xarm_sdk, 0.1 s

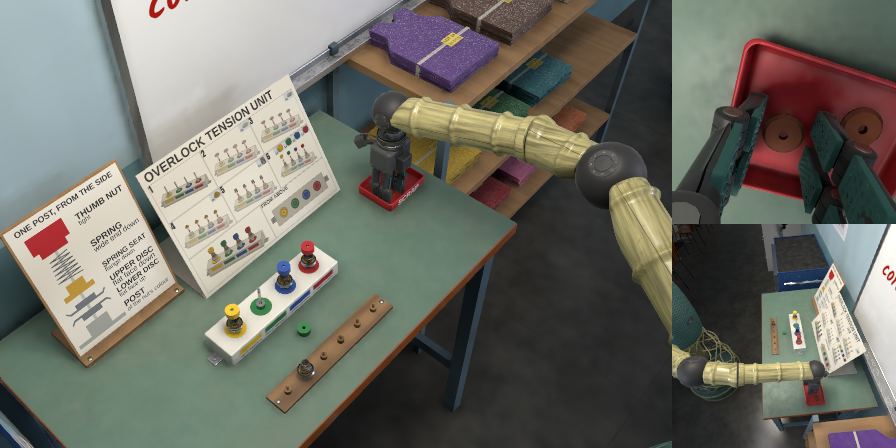R 1010 -256 23, 0 0 -100, 27 -96 0, 37. Camera 32 509 1291, 56 -36 -75, -55 -84 -1
arm.set_servo_cartesian([1009.9, -256.4, 23.3, 180.0, -0.1, 15.9])
arm.set_gripper_position(282)

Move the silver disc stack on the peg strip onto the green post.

arm.set_servo_cartesian([1009.9, -257.2, 23.4, 180.0, -0.2, 15.9])
arm.set_gripper_position(334)
